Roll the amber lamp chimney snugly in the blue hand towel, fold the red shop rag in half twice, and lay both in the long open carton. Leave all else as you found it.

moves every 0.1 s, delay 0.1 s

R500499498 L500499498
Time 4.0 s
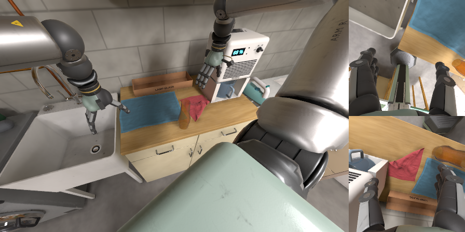C550 R547587391500600500422499438126t500425645i523574647m500574647r477574647e584498325 L433596330499600500579501562126t500576645i523426647m500426647r477426647e408509260 E462549

B501497494
B503488480
B505476462
B507467449
B507462441
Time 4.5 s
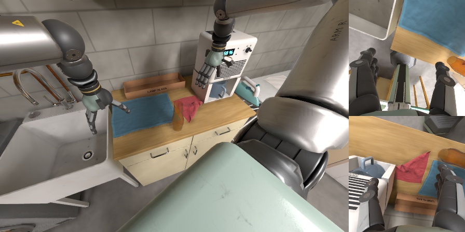C549 R548587391500600500422500438126t500425645i523574647m500574647r477574647e585498327 L434596331500600500579500562126t500576645i523426647m500426647r477426647e410509262 E462549

B507463441
B506469449
B505478464
B502489482
B504494492
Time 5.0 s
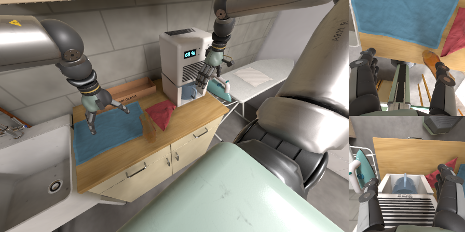C550 R546588390499600499422499438126t500425645i523574647m500574647r477574647e581497323 L432596329499600499579501562126t500576645i523426647m500426647r477426647e405508257 E462549

B513488487
B524475476
B532465466
B536459461
B537457460
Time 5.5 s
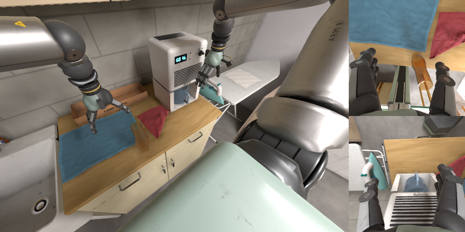C550 R548588392500600499421499438126t500425645i523574647m500574647r477574647e584498327 L433597331500600500579501562126t500576645i523426647m500426647r477426647e410509262 E462549

B533462464
B525471471
B515482482
B506493493
hold
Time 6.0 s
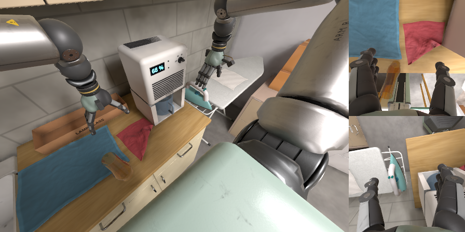C550 R547587389499600499422499438126t500425645i523574647m500574647r477574647e583497323 L432596329499600500579501562126t500576645i523426647m500426647r477426647e406508257 E462549

hold
hold
hold
hold
hold
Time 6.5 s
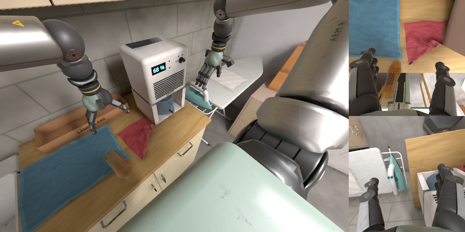C550 R547587391500600499422499438126t500425645i523574647m500574647r477574647e584498326 L433597331499600500579501562126t500576645i523426647m500426647r477426647e408509261 E462549

hold
hold
hold
E503500
E520502
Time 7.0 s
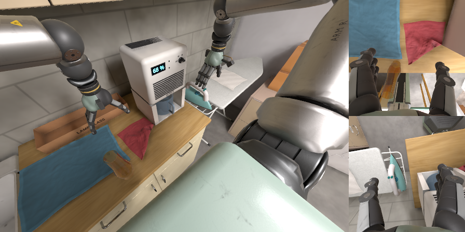C550 R548587391500600500421499438126t500425645i523574647m500574647r477574647e584498326 L433596331499600500579501561126t500576645i523426647m500426647r477426647e408509261 E462549

E551505
E585508
E612511
E622512
E615511
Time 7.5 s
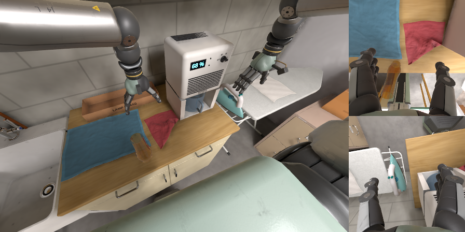C552 R601587363499600500404499471126t500425645i523574647m500574647r477574647e612497289 L473596348499600500596501529126t500576645i523426647m500426647r477426647e424508292 E483551

E591509
E557506
hold
hold
hold
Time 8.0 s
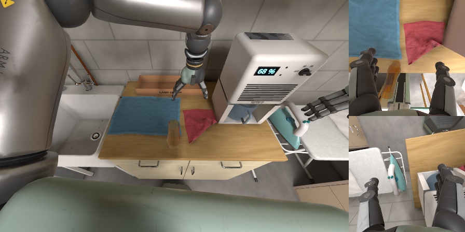C554 R644586315499600500400499509126t500425645i523574647m500574647r477574647e625496243 L519595351499600500599501490126t500576645i523426647m500426647r477426647e453507317 E505554

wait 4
R499499498
R500500497500501500500
R500500496501502501500
R501500494501503501500
R502501492501504502500
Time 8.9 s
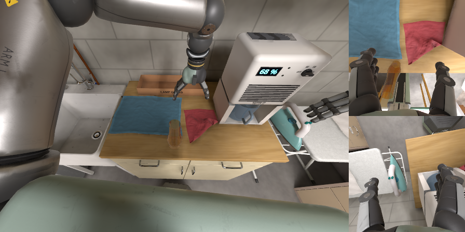C554 R644586314499600500401499511126t500425645i523574647m500574647r477574647e626497241 L520595350499600500599501490126t500576645i523426647m500426647r477426647e453507317 E506554

R502502491502504502500
R502503490502505503500
R501504489502506504500e506507489
R501506488502507504500e507508487
R500507488503507504500e508511485
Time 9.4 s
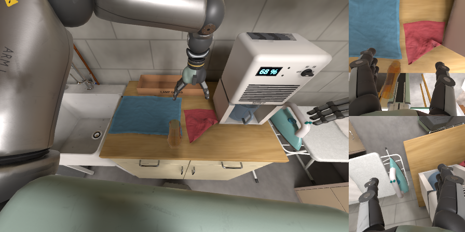C554 R646589309493600504403492521126t500425645i523574647m500574647r477574647e630501233 L520595350499600500599501490126t500576645i523426647m500426647r477426647e453507317 E506554

R498509488503507505500
R496511489503507506500
R494513490503507507500
R491514492503507508500
R488515494502507509500
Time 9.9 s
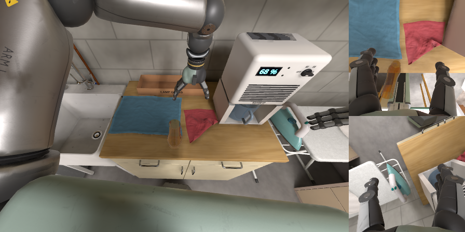C554 R645594305484598511407481532126t500425645i523574647m500574647r477574647e634509225 L520595351499600500599501490126t500576645i523426647m500426647r477426647e453507317 E506554

R484517496502507509500e512528490
R480518499502506509500e512531490
R477518502503505510500e511531493
R473517505502504511500e510530497
R468516508502503510500e510534500
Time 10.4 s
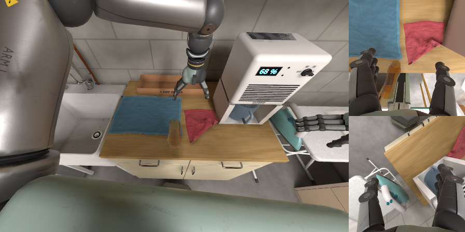C554 R636604304469593518416464542126t500425645i523574647m500574647r477574647e640523218 L519595351499600500599501490126t500576645i523426647m500426647r477426647e453507317 E506554

R464515510502501510500e509535504
R461511514502500510500e508533509
R457509516501499510500e507532515
R454506517501498510500e505531519
R452503517501497509500e505530521
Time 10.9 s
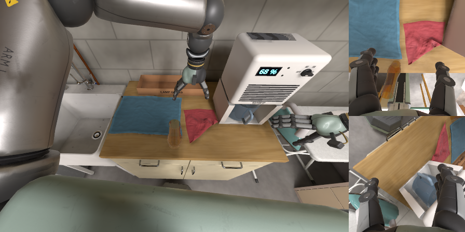C554 R616611311452585521426447542126t500425645i523574647m500574647r477574647e644540221 L519595351499600500599501490126t500576645i523426647m500426647r477426647e453507317 E506554

R451499517500496507500
R449497516500494506500
R450495514500493505500
R449493512500493503500e498513533 Le503501500
R451492510500492501500e497504534
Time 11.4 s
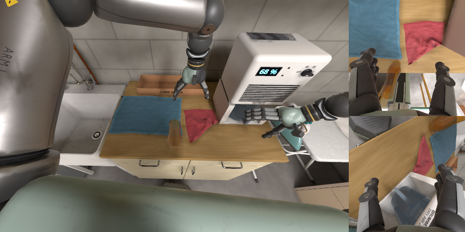C554 R589611320439578516430438535126t500425645i523574647m500574647r477574647e645553234 L519595351499600500599501490126t500576645i523426647m500426647r477426647e453507317 E506554

R452491508500491499500e495501538
R456491505500491498500e494499537
R460492501500491496500e493493535
R464492499500492494500e491489534
R469493497500493493500e491486532
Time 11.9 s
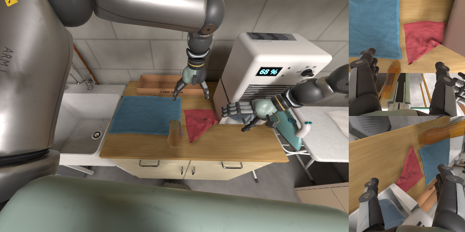C554 R565608324440579505424440524126t500425645i523574647m500574647r477574647e643553253 L520595350499600500599501490126t500576645i523426647m500426647r477426647e453507317 E506554

R473493496500493492500e489484531
R477494496501493491500e488478528
R483495496501494490500e487477525
R487494496502495489500e487475522
R490496495502496489500e486473519
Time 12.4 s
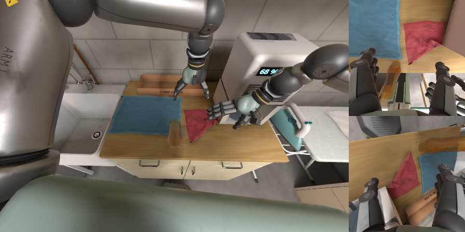C554 R552605322455589499411455512126t500425645i523574647m500574647r477574647e636540270 L520595350499600500599501490126t500576645i523426647m500426647r477426647e454507317 E506554

R495496495502496489500e485473516
R498496496502497488500e485474515
R500496497502498488500e485473513
R502495498503499489500e486474509
R505495498503499490500e487476505
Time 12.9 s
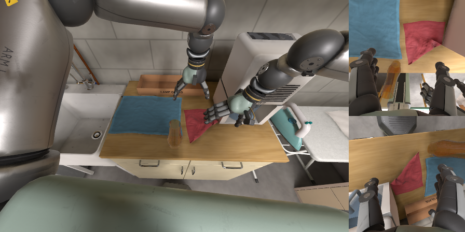C554 R551603320473596500404473506126t500425645i523574647m500574647r477574647e629528276 L520595350499600500599501490126t500576645i523426647m500426647r477426647e454507317 E506554

R506495498503499490500e488478504
R506495498503500491500e488480504
R506496499502501492500e489481503
R507496499502501493500e490483501
R506495499502500494500e491487501
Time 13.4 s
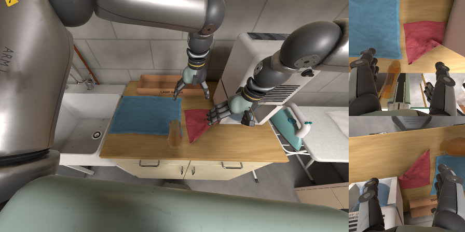C554 R555602320490599505401490505126t500425645i523574647m500574647r477574647e623516278 L520595350499600500599501490126t500576645i523426647m500426647r477426647e454507317 E506554

R505495499502500494500e492488501
R504497499502501495500e493490501
R503497499501501497500e495494501
Re497497501
R500499499500500499500
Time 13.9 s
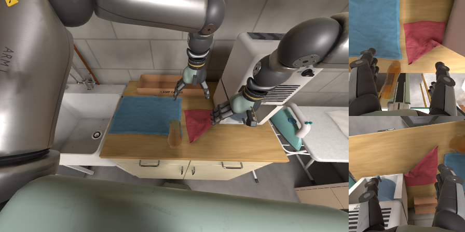C554 R559600320500600508400499506126t500425645i523574647m500574647r477574647e620510277 L520595350499600500599501490126t500576645i523426647m500426647r477426647e454507317 E506554

hold
hold
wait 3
R498498498
hold
hold
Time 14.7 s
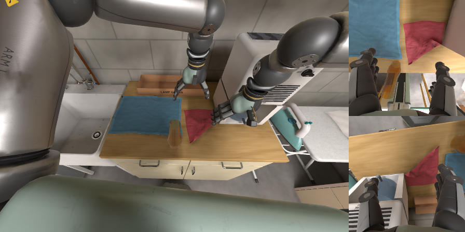C554 R559600320500600508400500506126t500425645i523574647m500574647r477574647e620510277 L520595350499600500599501490126t500576645i523426647m500426647r477426647e454507317 E506554

R498499499
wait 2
Ri500505498r500505498
Ri500514493r500514493
Ri500523487r500523487
hold
Ri500513491r500513491
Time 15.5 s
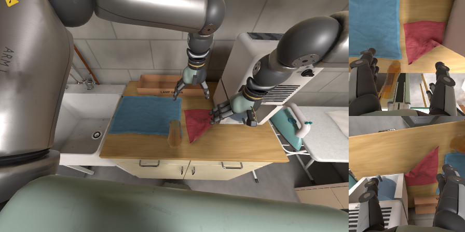C554 R559600320500600508400500506126t500425645i523590639m500574647r477590639e620509277 L520595350499600500599501490126t500576645i523426647m500426647r477426647e454507317 E506554

Ri500510492r500510492
hold
hold
Rt500502500m500499500 L495498494499500500500t500498500i500502500m500502500r500502500e498496498
Rt500505500m500495500 L490495487498499500500t500495500i500505500m500505500r500505500e492490495
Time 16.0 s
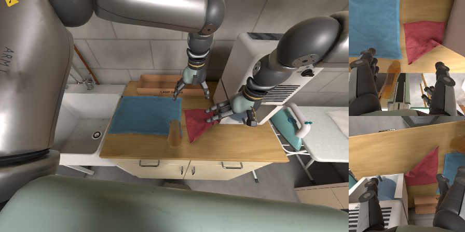C554 R559600320500600508400500506126t500424645i523602629m500574647r477602629e620509277 L520595350499600500599501490126t500576645i523426647m500426647r477426647e454507317 E506554

Rt500508500m500492500 L482492478496499500500t500492500i500508500m500508500r500508500e482489495
Rt500510500m500490500 L475489469494499500500t500490500i500510500m500510500r500510500
Rt500511500m500489500 L470487462492498500500t500490500i500511500m500511500r500511500e468489494
Rt500509500m500489500 L469488460491498500500t500491500i500511500m500511500r500511500e468487491
Rt500507499m500489499 L473495462490498501500t500493500i500511500m500511500r500511500e473495495
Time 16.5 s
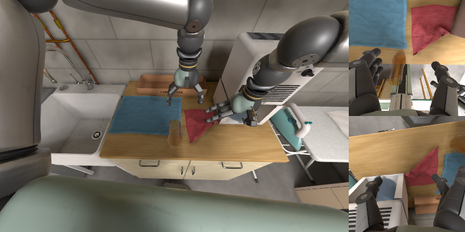C554 R559599320500600508400500506109t500435645i523603629m500562647r477603629e620509277 L510591337499600492600500492110t500565645i523438647m500438647r477438647e442501314 E506554

Rt500506499m500489499 L478503466488498501500t500494500i500504500m500504500r500504500e479505502
Rt500506500m500489500 L486512474487499501500t500494500i500504500m500504500r500504500
Rt500507500m500489500 L493518481488500501500t500493500i500504500m500504500r500504500
Rt500508500m500489500 L497518487490500501500t500500501i500503500m500503500r500503500
Rt500509500m500488500 L499512492494500500500t500488500i500510500m500510500r500510500
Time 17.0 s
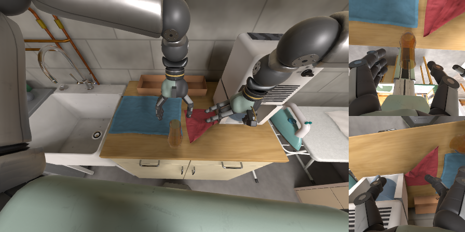C554 R559600320500600508400500506084t500444645i523603629m500546647r477603629e620510278 L500594321498596472600500494091t500556646i523448647m500448647r477448647e432504315 E506554

Rt500509500m500488500 L499505495497500500500t500500499i500501500m500501500r500501500
Rt500509500m500488500 Lt500497499
Rt500509500m500489500 Lt500501499
Rt500509500m500495500
Rt500509500m500496500
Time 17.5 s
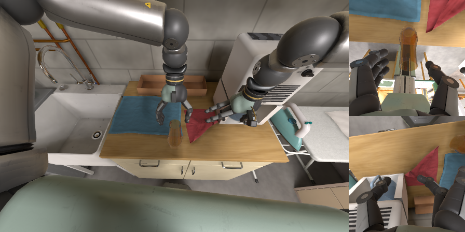C554 R559600320500600508400500506053t500457645i523603629m500528647r477603629e620509277 L500598319498594466600500494084t500552645i523451647m500451647r477451647e432507317 E506554

Rt500510500
Rt500511499
Rt500503499i500499500m500495499r500499500
Rt500513497i500496504m500478493r500496504
R500499499t500502500i500501500m500500501r500501500
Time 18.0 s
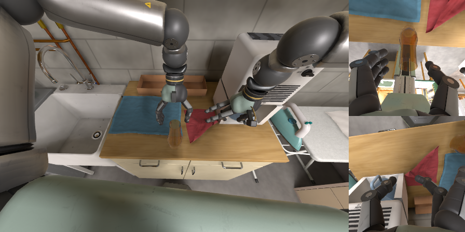C554 R559600320500600508400500506037t500468645i523602629m500523646r477602629e620509277 L500598319498594466600500495084t500552645i523450647m500450647r477450647e432507317 E506554

Rt500504500m500505501
Rt500501501
Ri500501499r500501499 L499501498t500495500i500503500m500503500r500503500
L499505497498500500500t500493500i500504500m500504500r500504500
L499511495496500500500t500494500i500504500m500504500r500504500
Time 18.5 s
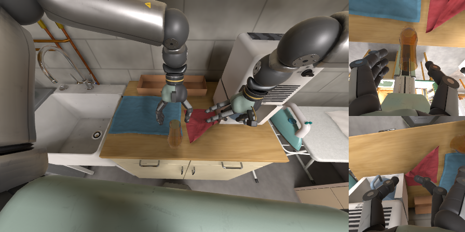C554 R559600320500600508400500506033t500473645i523603629m500524646r477603629e620510277 L500598319498594466600500494081t500550645i523451647m500451647r477451647e432507318 E506554

L500518492494500500500t500497500i500504500m500504500r500504500
L501523491493500500500i500505500m500505500r500505500
L501525491493500500500t500499500
L500520492494500500500t500498500
L499513493496500500500t500499500
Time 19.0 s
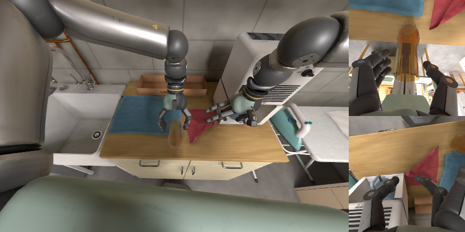C554 R559600320500600508400500506033t500474645i523603629m500525646r477603629e620510277 L501609315497589455600500494071t500546645i523457647m500457647r477457647e435516322 E506554

L499507496498500500500t500491499i500506499m500506499r500506499
L499503497499500500500t500498500i500500499m500500499r500500499
Li500499500m500499500r500499500
Lt500502500
hold
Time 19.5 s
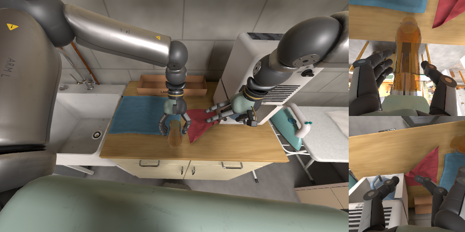C554 R559600320500600508400500506033t500474645i523603629m500525646r477603629e620510277 L501612314497588452600500494066t500542645i523459646m500459646r477459646e435518323 E506554

Lt500496500i500505500m500505500r500505500
Lt500495500i500505500m500505500r500505500
Li500505500m500505500r500505500
Lt500495500i500505500m500505500r500505500
Lt500495500i500505500m500505500r500505500
Lt500495500i500505500m500505500r500505500
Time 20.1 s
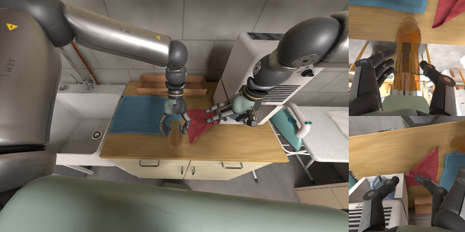C554 R559600320500600508400500506033t500474645i523603629m500525646r477603629e620510277 L501612314497588452600500494055t500537645i523465647m500465647r477465647e435518323 E506554

Lt500495500i500505500m500505500r500505500
Lt500495500i500505500m500505500r500505500
Lt500495500i500505500m500505500r500505500
Lt500501500i500505500m500501500r500505500
Lt500501500i500505500r500505500
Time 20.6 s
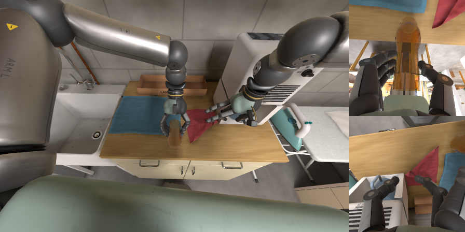C554 R559600320500600508400500506033t500474645i523603629m500525646r477603629e620510277 L501612314497588452600500494047t500534645i523471647m500469647r477471647e435518323 E506554

Li500500499r500505500
Li500499500r500505500
Lr500505500
Lr500505500
Lr500505500
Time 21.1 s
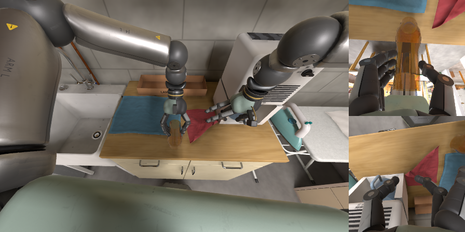C554 R559600320500600508400500506033t500474645i523603629m500525646r477603629e620510277 L501612314497588452600500494049t500535645i523471647m500469647r477478647e435518323 E506554

Lr500505500
Lr500505500
Lt500499500i500501500r500501500
Lt500489498i500506499m500506499r500504498
Lt500479494i500511497m500511497r500509496
Lt500473491i500514496m500514497r500513495
Lm500514497
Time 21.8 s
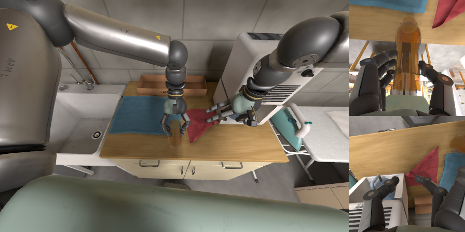C554 R559600320500600508400500506033t500474645i523603629m500525646r477603629e620510277 L501612314497588452600500494045t500533645i523472647m500470647r477483646e435518323 E506554

Lt500474492i500515497m500515497r500512496
Lt500475492i500515496
hold
Lt500477494i500513497m500514497r500510497
L499497500501500500500t500483496i500511498m500511498r500507498
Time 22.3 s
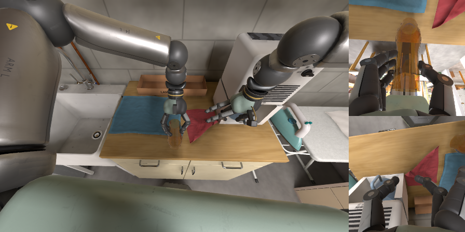C554 R559600320500600508400500506033t500474645i523603629m500525646r477603629e620510277 L501612314497588452600500494044t500532644i523472646m500470647r477484646e435518323 E506554

L499493500504500500500
L498488502508500499500i500511497
L495483506512500499500
L489482515515501499500
L483486523517501499500t500479494i500512497m500513497r500509497
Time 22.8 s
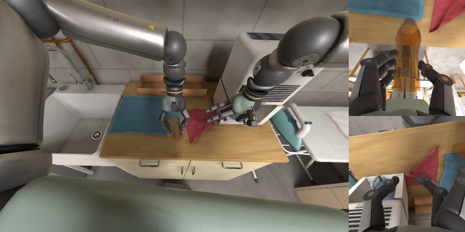C554 R559600320500600508400500506033t500474645i523603629m500525646r477603629e620510277 L499606318498594467600500494045t500532645i523472647m500470647r477484646e431511320 E506554

L477492532517501499500t500477493i500513497m500514497r500510497
L472498538515501499500t500474492i500515496m500515496r500511496
L469501541515501498500e479493490
L469501541515502498500
L469501541515502499500t500475492
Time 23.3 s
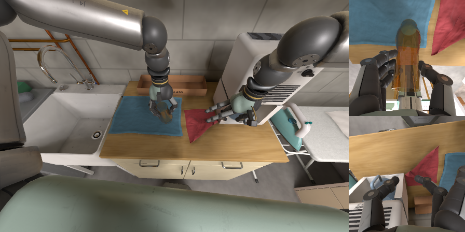C554 R559600320500600508400500506033t500474645i523603629m500525646r477603629e620510277 L486605337500600493600499492044t500532645i523472647m500470647r477485646e421506315 E506554

R499499498 L470502541515502499500
L470503541515501499500
L472503539515501499500
L475506535516501499500
L481510529516501499500
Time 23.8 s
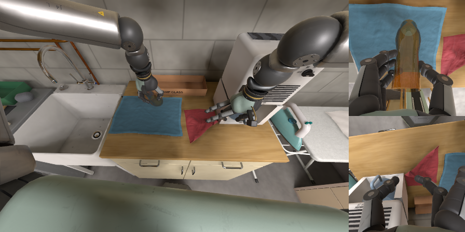C554 R559599320500600508400500506033t500474645i523603629m500525646r477603629e620510277 L471606360503598520599500489044t500532645i523472647m500470647r477485646e409508311 E506554

L487516519516501498500e480520501
L493520506515500498500e480527504
L497522495515500498500e482529504
L498523488514500499500e486527504
L499522483514500498500
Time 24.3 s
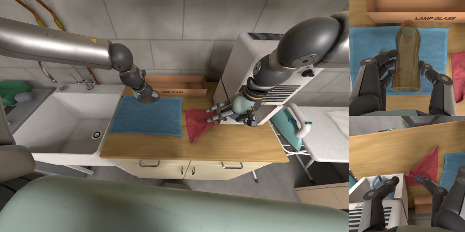C554 R559600320501600508400500506033t500474645i523603629m500525646r477603629e620510277 L465618366506587548599500487044t500532645i523473647m500470647r477485646e398521312 E506554

L499523480514500498500e489529504
L498523480514500498500e491533505
L497525481513500498500e493534505
L497524483511500499500e492537503
L498523486508500499500e492534502
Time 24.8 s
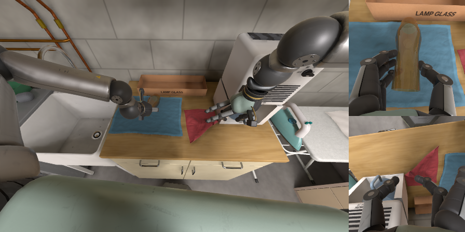C554 R559599320501600508400500506033t500474645i523603629m500525646r477603629e620510277 L465631358509573568599500487044t500532645i523472647m500470647r477485646e392538314 E506554

L498521488505500499500e493526500
L498517491503500500500e494520498
L499514493e494518497
L499510496e494513496
L499507498e495509497
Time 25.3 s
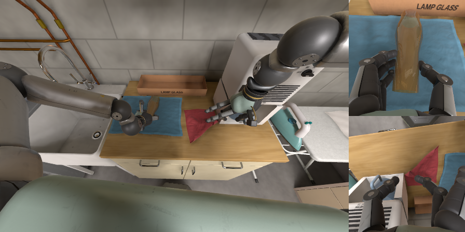C554 R559600320501600508400500506033t500474645i523603629m500525646r477603629e620510278 L464639354509567573599500488044t500532644i523472645m500470647r477484647e389550313 E506554

hold
hold
hold
Lt500487497i500508499m500508498r500507497
Lt500501500i500501500m500501500r500499500
Li500500501m500499500
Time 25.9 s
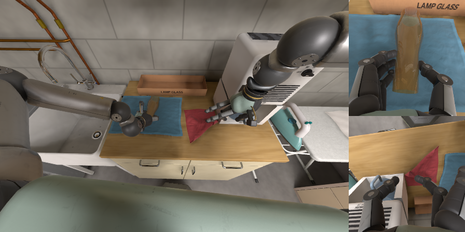C554 R559600321501600508400500506033t500474645i523603629m500525646r477603629e620510278 L464639354509567573599500488045t500532644i523472645m500470647r477483648e388551312 E506554

Li500500501
L500500500t500499500i500499500m500499500r500499499
Lt500501500m500498500
Lt500504500i500496500m500495500r500495499
Lt500509500i500490501m500492500r500488499
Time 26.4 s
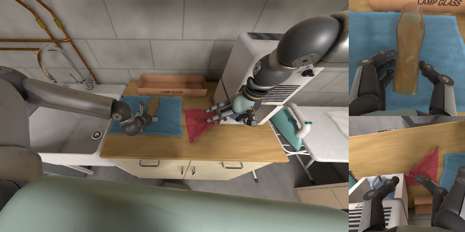C554 R559599320501600508400500506033t500474645i523603629m500525646r477603629e620510277 L464640354509569572599500487049t500534645i523469645m500468647r477481647e388551312 E506554

Lt500513500i500487501m500489500r500481499
Lt500513500i500487501m500488500r500479499
Li500491500m500490500r500482500
Lt500505500m500495500r500489500
Lt500501500i500499500m500499500r500495500
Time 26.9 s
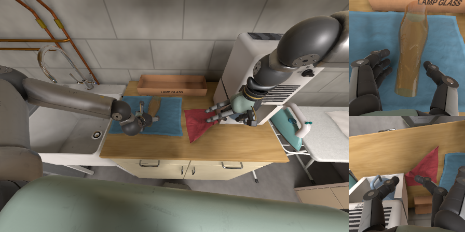C554 R559599320501600508400500506033t500474645i523603629m500525646r477603629e620510277 L464640354509569571599500487077t500548645i523454646m500454647r477457647e388551312 E506554

Lt500499500
L500499499
hold
hold
L500498499
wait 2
L500497499
L500495499499499500500
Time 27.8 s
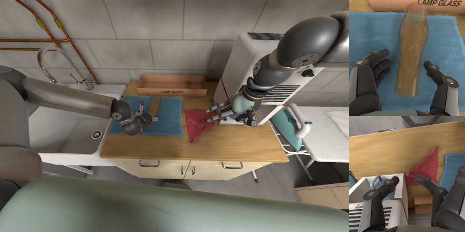C554 R559599320501600508400500506033t500474645i523603629m500525646r477603629e620510277 L464639354509569571599500487077t500548645i523454646m500454647r477454647e388550312 E506554

L501487498497499500500
L502475498494498500500
L501467498492497501500
L500463497491496502500
L500466497492496501500e511465501
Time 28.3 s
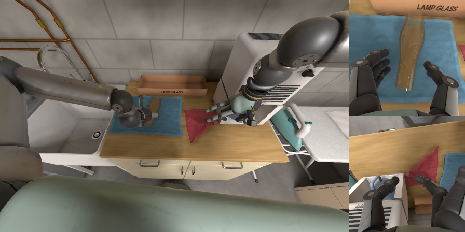C554 R559599320501600508400500506033t500474645i523603629m500525646r477603629e620510277 L464630353507575566599499490077t500548645i523454646m500454647r477454647e392543314 E506554

L500472498494497501500e508466498
L500482498496498501500e506476498
Le504490500
L500498499
hold
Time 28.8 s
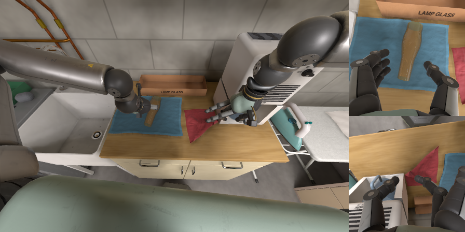C554 R559599320501600508400500506033t500474645i523603629m500525646r477603629e620509277 L464618352503581559600500495077t500548645i523454646m500454647r477454647e395529313 E506554

hold
hold
hold
L501499498
hold
hold
